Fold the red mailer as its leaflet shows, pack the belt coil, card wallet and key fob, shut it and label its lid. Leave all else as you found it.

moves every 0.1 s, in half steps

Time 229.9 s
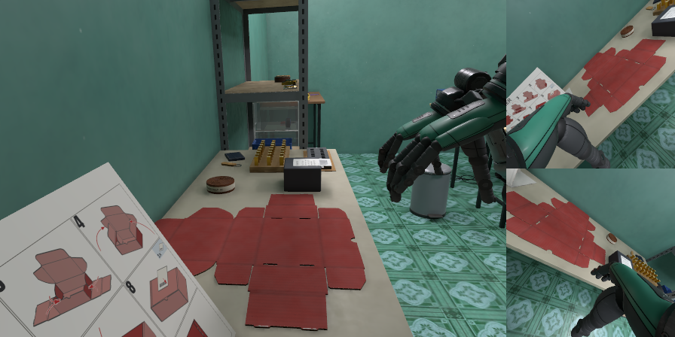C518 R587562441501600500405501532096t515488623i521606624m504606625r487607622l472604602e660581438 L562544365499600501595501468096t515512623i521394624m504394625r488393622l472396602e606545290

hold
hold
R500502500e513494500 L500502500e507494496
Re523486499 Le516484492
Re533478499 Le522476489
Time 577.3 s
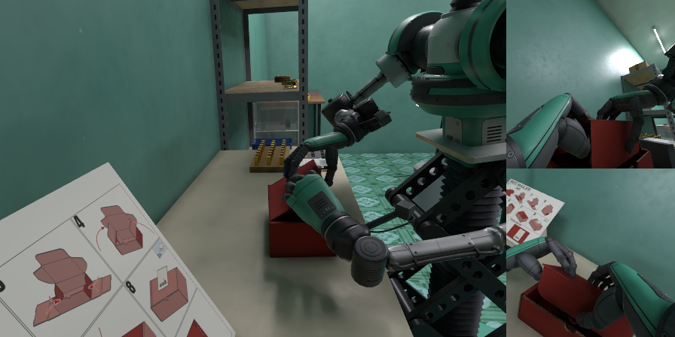C518 R526564430466589469408462493059t515509625i521584626m504584625r487584622l472586609e568540532 L522559416488521597551585487004t515473623i521454624m504454623r488454620l473453608e619557373

R507516499500500526500e508508501 L514524501502500524500
R503508497500500516500
Rt502508500 L504508502
Rt502508499
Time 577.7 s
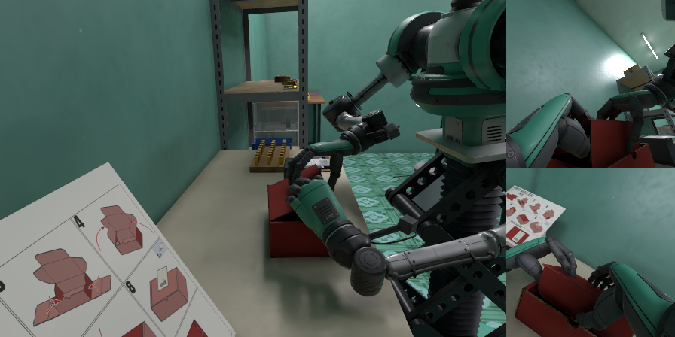C518 R526566430458586470412454493059t515510625i521584626m504584625r487584622l472586609e569542532 L523561416486520597544589488004t515473623i521454624m504454624r488454620l473453608e618559376

R497496500 Lm502518486r500502499
R500494500499498498500 L506506501496502501500t504475492i498511495m501511492r500501499
R511494501498494491500 L513506497489502506500t501496499i500502499m500502499r500501500
R517494502498492488500 L519504495488502507500t500501500i500499500m500499500r500499500l500499500
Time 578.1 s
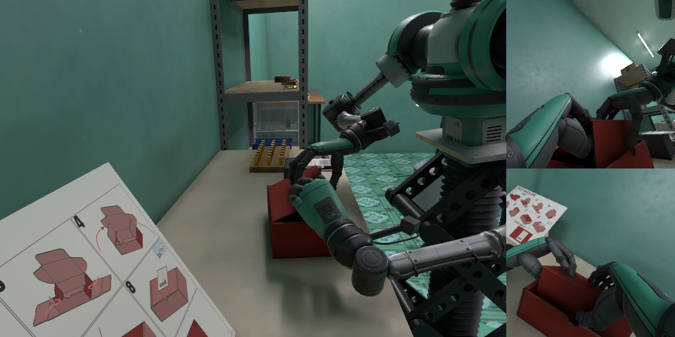C518 R528566430461587468410457491057t517512624i521584626m504584625r487584622l472586609e569542533 L524561415486522596541590485005t516474624i523454624m504454623r488454620l473453608e618558375

R513494500499494493500t500506500 L514504491491500505500t499501499m500498500r500498500l500498500
R503494500t499505500 L505506488496500501500t499501500i499498501m500498500r500497500l500497500
L500506482t500501500i499497501m500498500r500497500l500497500
Rt498503500 L500504474t500504500i500489500m500489501r500489501l499491501
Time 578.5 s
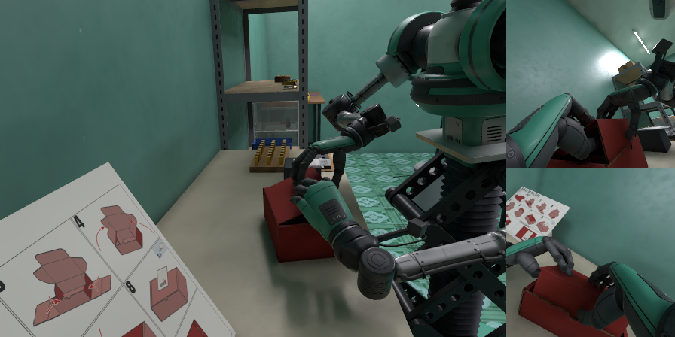C518 R529566430465588467409460489055t517514624i521584626m504584625r487584622l472586609e569541534 L526562413486526596539590481012t515477624i521450625m504450624r488451620l473450608e619557373

Rt498502500 L500504469t500508500i500479499m500482501r500484501l499483501
Rt498501500 L501502463t500510500i500474497m500479500r500481501l499481501
Rt498500500 L500498459i499483499m500487500r500487501l500489500
Rt498499500 L498498453i499496501r500493500l500492500e486496496
